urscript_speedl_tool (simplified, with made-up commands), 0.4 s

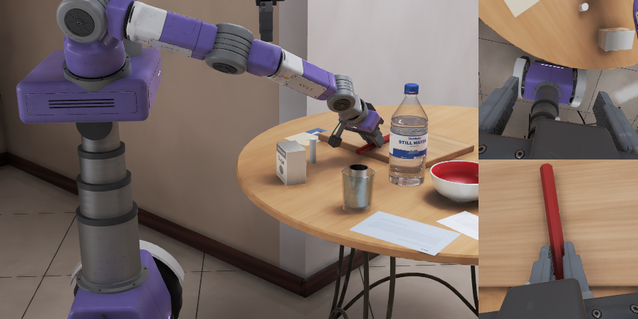R 340 639 1883, 49 71 50, 72 0 -70, 16. L 58 352 1877, 0 100 0, 1 0 -100, 94. Camera 1388, -1 34 94, 100 2 0

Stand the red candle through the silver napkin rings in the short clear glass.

right: speedl(in_tool([0.010, -0.001, -0.008, 0.00, 0.00, 0.00]), a=5)
right: rq_move(255)
left: speedl(in_tool([0.000, 0.000, 0.000, 0.00, 0.00, 0.00]), a=5)
left: rq_move(0)
